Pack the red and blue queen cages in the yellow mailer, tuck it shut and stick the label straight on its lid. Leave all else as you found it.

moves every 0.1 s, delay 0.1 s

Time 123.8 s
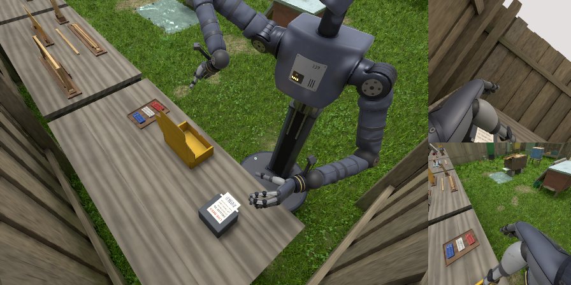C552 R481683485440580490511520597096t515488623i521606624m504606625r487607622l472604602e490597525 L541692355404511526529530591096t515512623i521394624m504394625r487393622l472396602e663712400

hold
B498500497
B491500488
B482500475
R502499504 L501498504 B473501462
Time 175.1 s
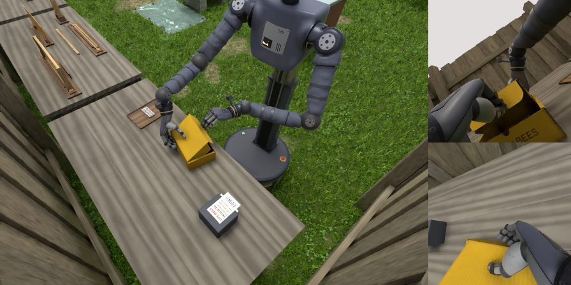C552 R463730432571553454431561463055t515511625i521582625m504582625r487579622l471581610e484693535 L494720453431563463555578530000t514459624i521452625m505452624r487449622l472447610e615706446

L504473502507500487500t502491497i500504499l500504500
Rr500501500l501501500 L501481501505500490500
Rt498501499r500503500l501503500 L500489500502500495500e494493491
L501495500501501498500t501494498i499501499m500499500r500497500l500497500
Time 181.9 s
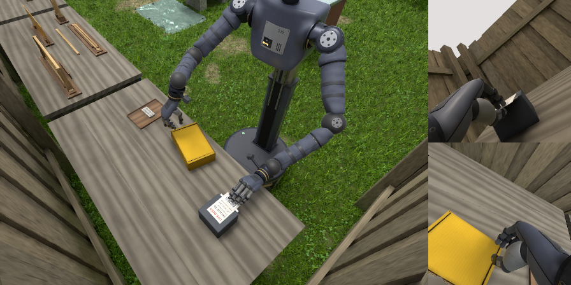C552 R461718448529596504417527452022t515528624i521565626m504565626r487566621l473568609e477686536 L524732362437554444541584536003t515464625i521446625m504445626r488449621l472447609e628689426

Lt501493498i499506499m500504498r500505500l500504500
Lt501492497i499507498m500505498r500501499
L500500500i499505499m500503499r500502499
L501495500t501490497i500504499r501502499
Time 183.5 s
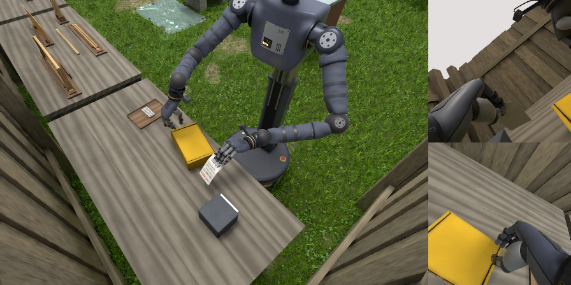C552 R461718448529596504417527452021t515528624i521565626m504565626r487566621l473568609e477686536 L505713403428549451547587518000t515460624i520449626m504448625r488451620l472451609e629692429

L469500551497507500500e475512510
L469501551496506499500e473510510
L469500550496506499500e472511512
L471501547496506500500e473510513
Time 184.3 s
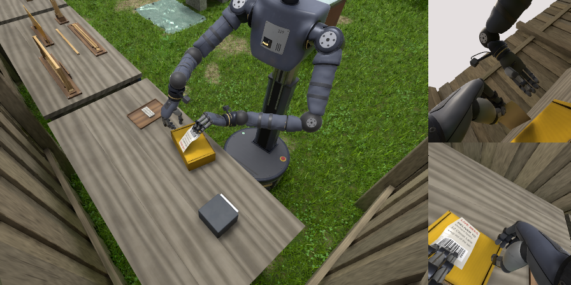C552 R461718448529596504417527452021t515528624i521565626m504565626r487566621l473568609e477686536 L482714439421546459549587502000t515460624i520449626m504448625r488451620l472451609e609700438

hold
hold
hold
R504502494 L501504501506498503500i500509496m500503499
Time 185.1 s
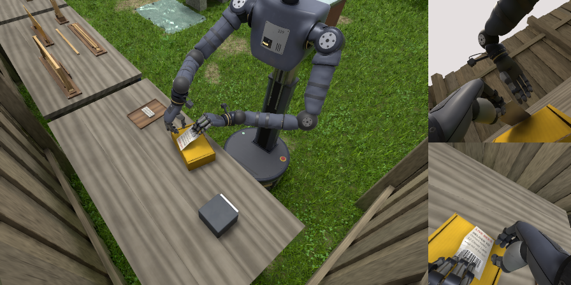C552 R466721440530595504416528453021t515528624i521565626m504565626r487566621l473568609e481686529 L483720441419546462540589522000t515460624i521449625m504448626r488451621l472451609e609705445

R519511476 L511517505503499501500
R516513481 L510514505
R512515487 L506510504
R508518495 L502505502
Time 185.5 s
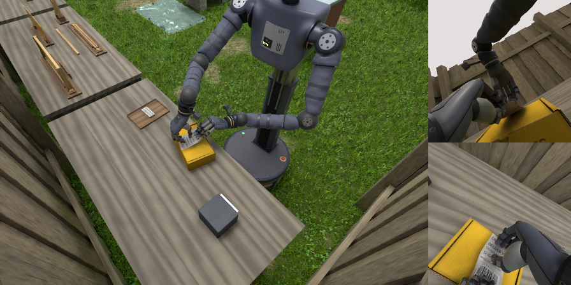C552 R473727432529596504416528453021t515528624i521565626m504565626r487566621l473568609e486686522 L487726443419546463539589525000t515460624i521449625m504448626r488451621l472451609e611707447

R505520500
R502514501
R501507501i500501500
Ri500502500m500503501r500500501
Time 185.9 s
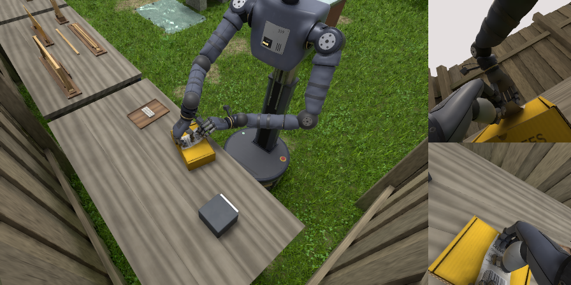C552 R474731431529596503416527453020t515528624i521563625m504563624r487566621l473568609e488688522 L487726444419546463539589525000t515460624i521450625m504448626r488451621l472451609e611707447

Ri500503500m500504501
hold
Rm500505502
Ri501504501r500502501 Lt501492497i499507497m500503499
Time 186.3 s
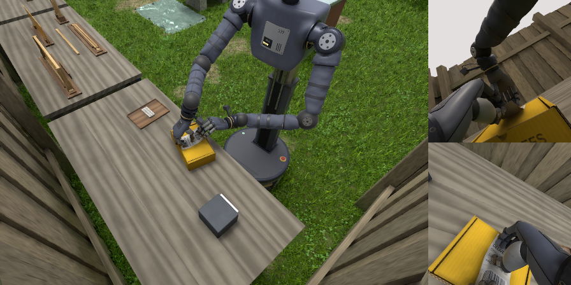C552 R474732431529596503416527453020t515528624i521564624m504563624r487564621l473568609e488688522 L487726444419546463539589525000t515460624i521450625m504448626r488451621l472451609e611707447

Rm499506502 Lt500497499i500502499m500501499
Rr500503501 Lt500501500i500499500m500499500r500499500l500499500
Ri500504502m499507503 Lt500502500i500497500m500497500r500497500l500497500
Ri500504502 Lt500503500i500496500m500496500r500496500l500496500
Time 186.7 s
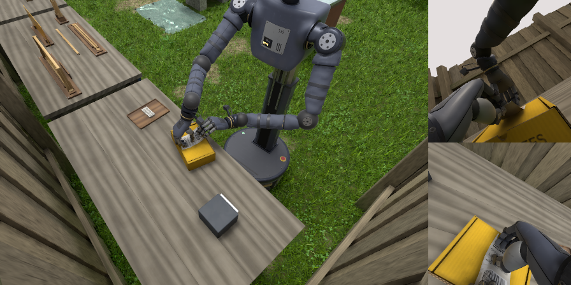C552 R474731431528596503416527453020t515529624i521564625m504564624r487565621l473568609e488688522 L487726444419546463539589525000t514462624i521449625m504446626r488450621l472450609e611707447

Ri500505502m500507503 Lt500504500i500495500m500495500r500495500l500495500
Lt501512500i500487501m500488500r500488500l499484500
L500501499t501514499i500488500r500490500l499486500
Rm500507503 Lt501513499r500489501l500489500
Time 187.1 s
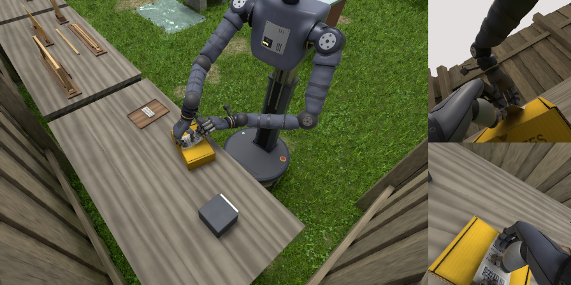C552 R474731431528596503416526453021t515529624i521564626m504564625r488566622l473568609e488688522 L487726444419546463539589525022t514473624i521437626m503435626r488439620l472436609e611707447

Ll501495500
Rm500508503 Lt501503500
Ri501506501 Lm501500499l500499500
Lt501499500
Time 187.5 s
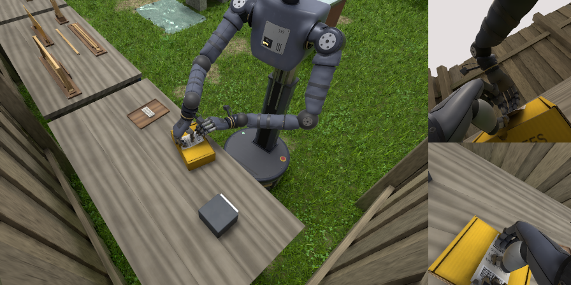C552 R474731431528596503416526453021t515528624i521564626m504564625r488566622l473568609e488688522 L487726443419546463539589525032t514480624i521434625m504433626r488433621l473431609e611707447

Lt502498500
Rm500509503 Lt502497500
Lt502496500
Ri500506501
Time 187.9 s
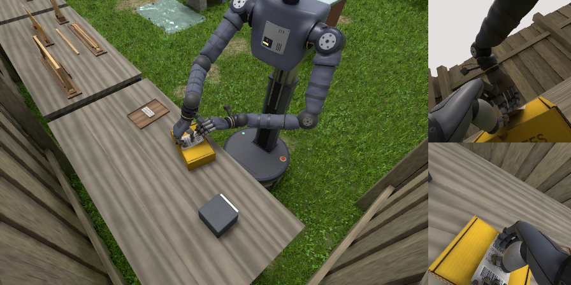C552 R474731431528596503416526453021t515528624i521565626m504565625r488566622l473568609e488688522 L487726444419546463539589525029t515477624i521434625m504433625r488433621l472431609e611707447

Rr500501500 L500501501t501497500
Rm500509503 L502501502t501498501
L505501504t501498501
Rm500510503 L509501506e507500499
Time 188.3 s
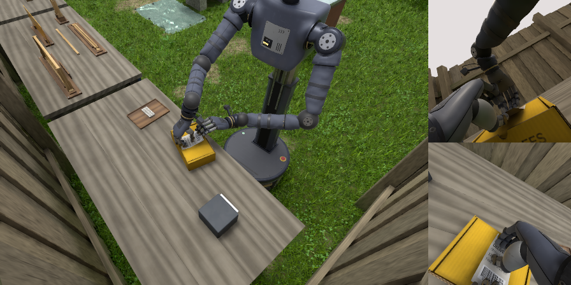C552 R474731431528596503416526453021t515528624i521565625m504565625r488566622l473568609e488688522 L489726445419546463539589525026t516475625i521434625m504433625r488433621l472431609e612707448

L510502506t499498500
Ri500506500 L508502505
L505502503
Rm500509504r500499500 L502501501
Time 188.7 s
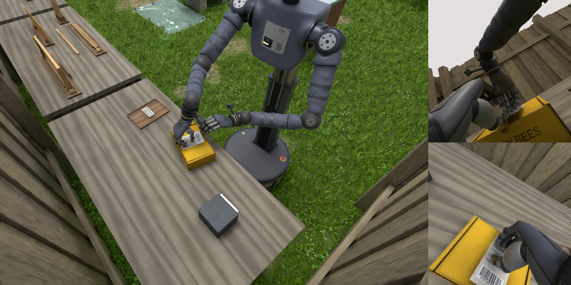C552 R475731431528596503416526453022t515528624i521567625m504565625r488567622l473568609e488688522 L493726447419546463539589525025t515473625i521434625m504433625r488433621l472431609e615707448

R500507501i500504501
Rm500510504
hold
Ri500503501
Ri500502502
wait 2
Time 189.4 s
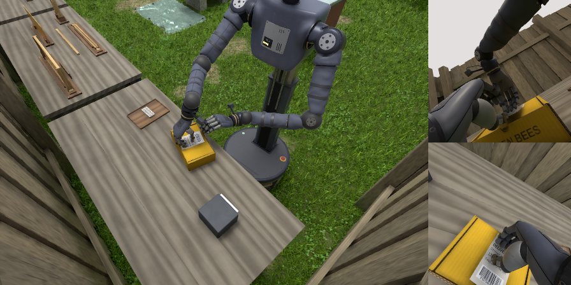C552 R474731431528596503416526453023t515528624i521567626m504566625r488566622l473568609e488688522 L493726448419546463539589525024t515473625i521434625m504433625r488433621l472431609e616707448

Ri501502500 L498502498
Ri501502500
Ri501501500
hold
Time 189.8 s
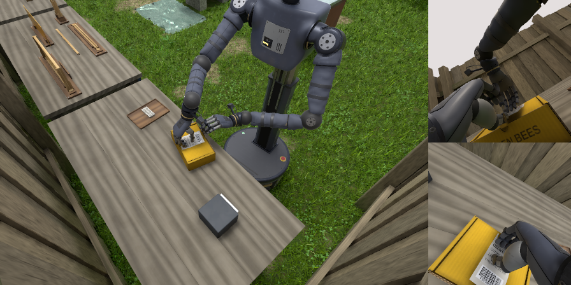C552 R474731431528596503416526453022t515528624i521566626m504565625r488566622l473568609e488688522 L493727447419546463539589525024t515473625i521434625m504433625r488433621l472431609e615707448

hold
R500503500 L508498496t500509500i500491500m500492500r500491500l500491500
R501498501i500501500 L518496492t500510500i500490500m500490500r500489500l500490500
R508494503 L527494488t500509500
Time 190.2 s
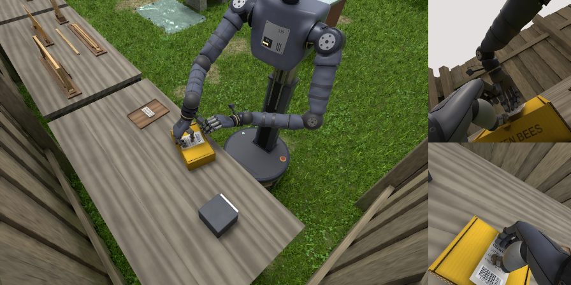C552 R475730431529596504416527453024t515528624i522567626m504568626r488566622l473568609e488688522 L496726446419546463539589525037t515479625i521427625m504427625r488426622l472424610e620707446

R515493507i499499499 L532492485
R520498510i499498500 L532491479
R519504511m500493498e501508510 L528492473i500499500e527483481
R512510507i500499500m500491497 L523493466e523480480
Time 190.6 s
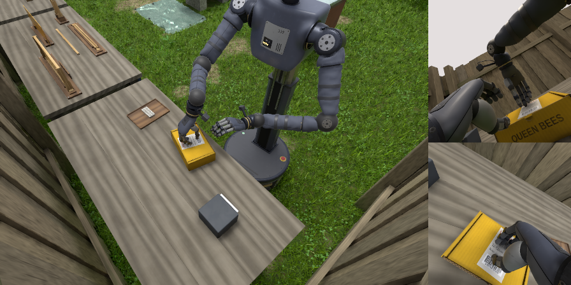C552 R482730435529596504416527453026t515528624i521566626m504573628r488566622l473568609e488691525 L510722437419546463539589525045t515483625i521424625m504423625r488422621l472421609e633701440

R504511502 L519493462e520480482
R501508500m500497499 L518493461e519481484
L518493463e517482486
R502499501 L515494470e513485489
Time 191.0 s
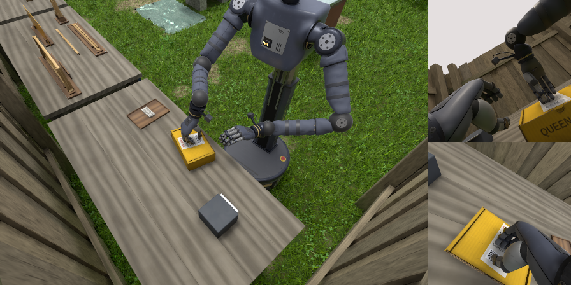C552 R483732436529596503416527453021t515528624i521564625m504564624r488565622l473568609e488692526 L518719420419546463539589525045t515483625i521423625m504423625r488422621l472421609e641693432

R504494502i500502500 L511495477
R510492505i500501500 L506498486
R518494510 L503499493
R520501511
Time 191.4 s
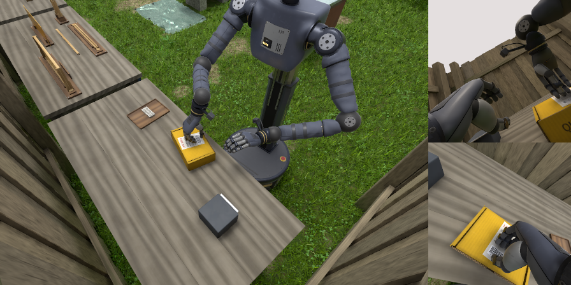C552 R488729438529596504416527453022t515528624i521566625m504565625r488566622l473568609e489693527 L522718413419546463539589525045t515483625i521423625m504423625r488422621l472421609e644689430

R516506509
R509510505 L500500500
R502510501
R500506500
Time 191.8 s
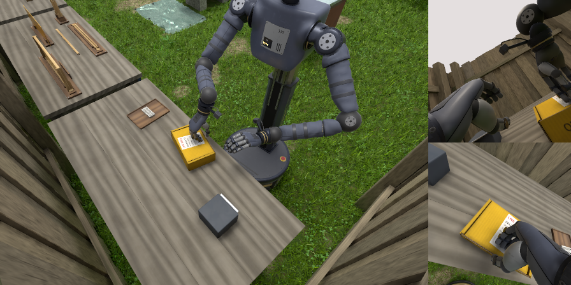C552 R492732440529596503416527453020t515528624i521565625m504563624r488565621l473568609e490696530 L522718413419546463539589525045t515483625i521423625m504423625r488422621l472421609e645689430

Rm500502501
Rm500503501
hold
Rm500504501
Ri501501501m500504502r500501500
Ri501502501m500504502
Rm500505502
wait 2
R500505500i500503501
Rm500506502 L500500500
hold
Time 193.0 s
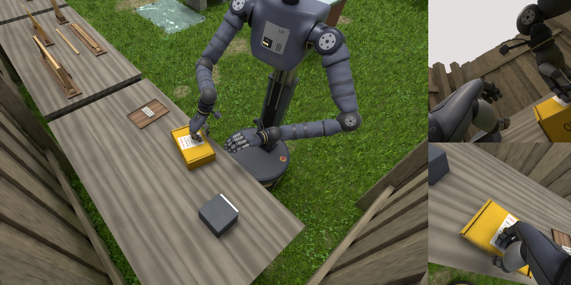C552 R492732440529596503416527453021t515528624i521564625m504564625r488566621l473568609e490696530 L522717414419546463539589525045t515483625i521423625m504423625r488422621l472421609e645689430

hold
Ri500504501m499506503
hold
R500500500t500492500i500513501m499516502r500508500l500508500 Lt500507499i500493500m500492500r500493500l501494500
R500492500t500483500i500524500m500524501r500516500l500516500
R496482503500501500500t500482500i500528498m500525500l500516500 Lt500506500
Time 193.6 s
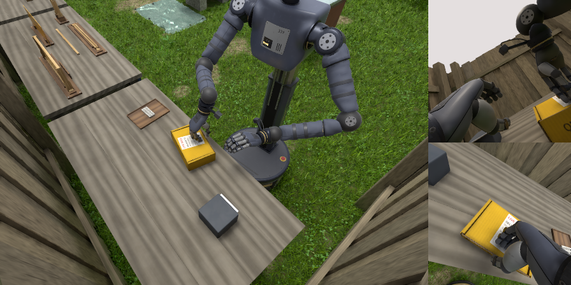C552 R492730440529596504416527453040t515521624i521577626m503576626r488574622l472576610e490695529 L522718413419546463539589525056t515488624i521418625m504417625r488417621l473416609e645689430

R492475509499501502500t500488500i500512499m501519499r500511500 Ll499497500
R485473519498500505500i500499500m500502499l500504500e483493515 Ll499498500
R476474531498500507500i500493501m500494500
R469476538498500509500l500501500
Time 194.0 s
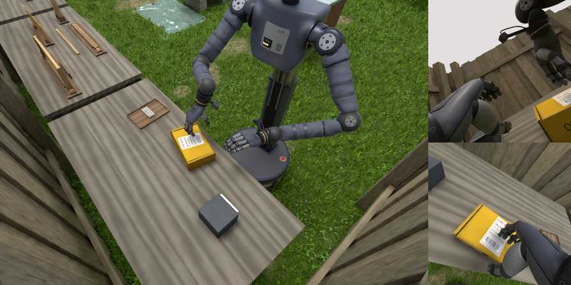C552 R485719448522597501414520453063t515509624i521586625m504589625r488584622l472587610e484693536 L522718413419546463539589525060t515491624i521416625m504415625r488415621l472413609e645689430

R468479539497500509500i500498500
R470482537497500509500 L500500500
R472484534498501509500m500499500
R478486527498501507500
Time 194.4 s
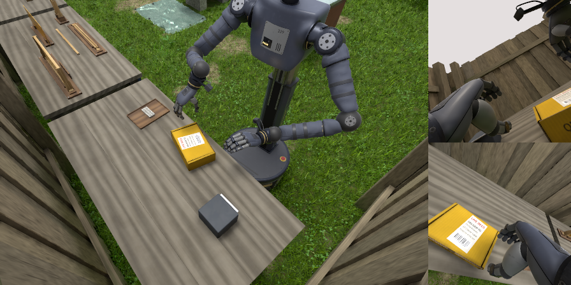C552 R471711464508600496412506453060t515509624i521584626m504585626r488585622l472587610e476691552 L522718413419546463539589525060t515491624i521416625m504415625r488415621l472413609e645689430

R486491518499500504500e491492520
R492496509500500502500
hold
hold
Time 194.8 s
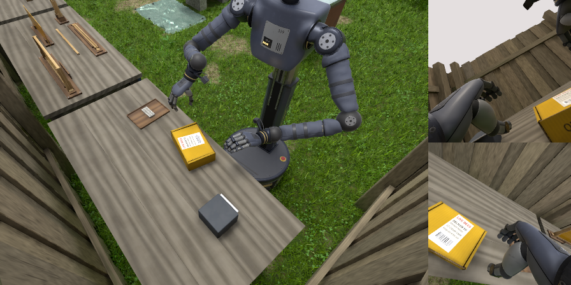C552 R467708469504600495412501453060t515509624i521584626m504584626r488585622l472587610e473689558 L522718413419546463539589525060t515491624i521416625m504415625r488415621l472413609e645689430

R500500500
hold
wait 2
L500499501
hold
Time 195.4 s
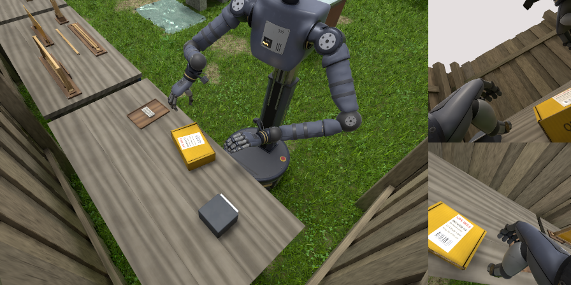C552 R467708469504600495412502453060t515509624i521584626m504584626r488585622l472587610e473689558 L522718413419546463539589525060t515491624i521416625m504415625r488415621l472413609e645689430

hold
hold
hold
hold
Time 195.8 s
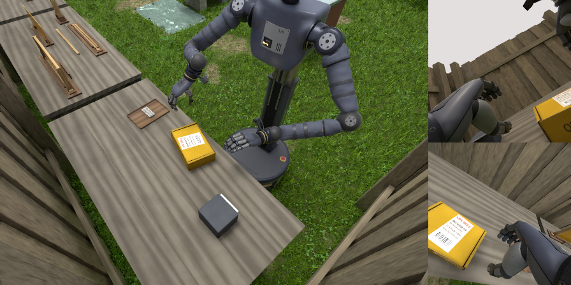C552 R467708469504600495412502453060t515509624i521584626m504584626r488585622l472587610e473689558 L522717414419546463539589525060t515491624i521416625m504415625r488415621l472413609e645689430

hold
hold
hold
hold
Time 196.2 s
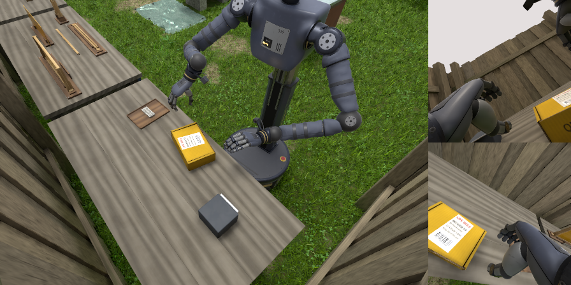C552 R467708469504600495412502453060t515509624i521584626m504584626r488585622l472587610e473689558 L522717414419546463539589525060t515491624i521416625m504415625r488415621l472413609e645689430

done
